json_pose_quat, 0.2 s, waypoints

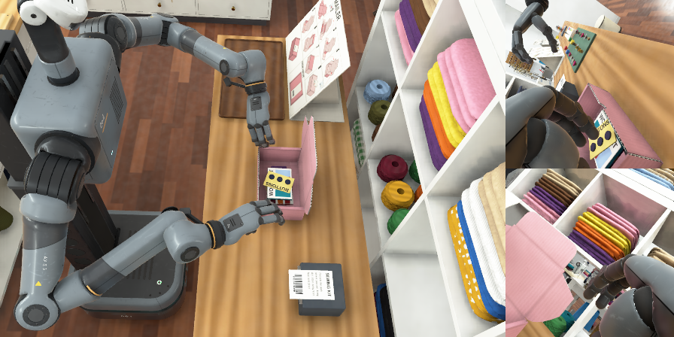R 510 -212 1015, 59 25 -76, 68 35 65, 60, tips 17 9 124, 27 85 125, 6 85 124, -16 85 121. L 517 110 938, 37 -15 -92, 9 99 -12, 35, tips 17 -22 124, 26 -72 125, 6 -75 125, -15 -73 121. Base. Camera 440 -703 1991, 4 55 -83, 100 1 5
{"right": {"position": [0.510, -0.212, 1.015], "rotation": [0.197, 0.497, 0.797, 0.283], "gripper": 0.060, "thumb": [0.017, 0.009, 0.124], "index": [0.027, 0.085, 0.125], "middle": [0.006, 0.085, 0.124], "ring": [-0.016, 0.085, 0.121]}, "left": {"position": [0.517, 0.110, 0.938], "rotation": [0.190, 0.032, 0.979, -0.070], "gripper": 0.035, "thumb": [0.017, -0.022, 0.124], "index": [0.026, -0.072, 0.125], "middle": [0.006, -0.075, 0.125], "ring": [-0.015, -0.073, 0.121]}, "base": [0.000, 0.000, 0.000]}

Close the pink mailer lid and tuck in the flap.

{"right": {"position": [0.529, -0.164, 1.032], "rotation": [0.244, 0.539, 0.747, 0.304], "thumb": [0.017, 0.008, 0.124], "ring": [-0.016, 0.084, 0.121]}, "left": {"position": [0.519, 0.111, 0.931], "gripper": 0.022, "thumb": [0.017, -0.027, 0.124], "index": [0.025, -0.066, 0.125], "middle": [0.006, -0.066, 0.125], "ring": [-0.014, -0.066, 0.121]}}
